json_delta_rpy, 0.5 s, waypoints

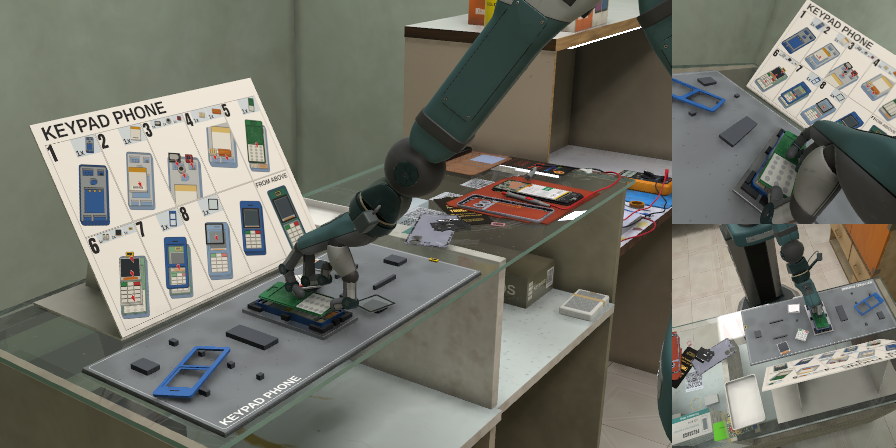R 594 61 29, 4 18 -98, 99 -16 1, 28, tips 16 16 108, 16 76 108, 7 44 65. Camera 74 1033 534, 43 -84 -33, -89 -45 -1

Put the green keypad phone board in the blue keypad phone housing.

{"arm": {"position": {"x": -0.4, "y": 0.0, "z": -10.2}, "rotation": {"roll": 0.2, "pitch": 0.1, "yaw": 0.1}, "grip": 0.14, "thumb": {"thumb_x": 0.2, "thumb_y": 2.2, "thumb_z": -0.3}, "index": {"index_x": 0.5, "index_y": -3.1, "index_z": -0.8}, "middle": {"middle_x": 0.0, "middle_y": 0.0, "middle_z": -0.1}}}
